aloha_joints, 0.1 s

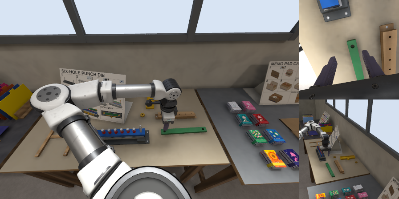R joints -52 102 88 133 80 84 8, 575 -90 116, 0 1 -100, 100 2 0, 54. Torso joints 617. Base. Camera 251 -3 611, 71 -2 -71, -3 -100 0
[-0.911, 1.779, 1.530, 2.325, 1.389, 1.467, 0.144, 0.50, 0.617, 0.000, 0.000, 0.000]

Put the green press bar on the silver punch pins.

[-0.739, 1.759, 1.604, 2.263, 1.443, 1.427, 0.032, 0.50, 0.617, 0.000, 0.000, 0.000]
